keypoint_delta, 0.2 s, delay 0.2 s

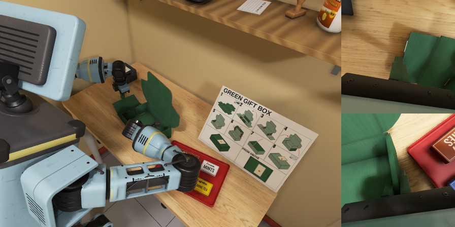R -57 874 651, 49 80 35, 58 0 -81, 9. L -281 862 961, -8 99 11, 57 14 -81, 0. Base. Camera 902, 0 72 69, 100 0 0

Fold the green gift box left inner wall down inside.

R501506498506496498501496506 L484517524518500475518505475 B500500500
